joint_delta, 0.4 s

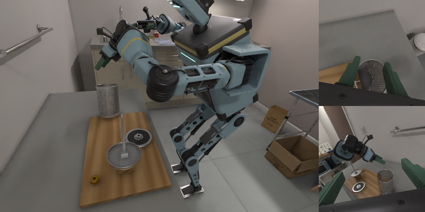R joints 105 114 -54 142 -14 22 -49, 372 -272 422, 65 76 -7, 75 -65 -9, 110. L joints 115 11 -66 94 -126 88 44, 598 -41 273, 58 -27 -77, -49 -87 -6, 45. Torso joints 363. Base. Camera 570 761 533, -28 -81 -52, -95 29 7

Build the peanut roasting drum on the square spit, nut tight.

R499500501500500500501500 L486414419480462514495500 B500500500
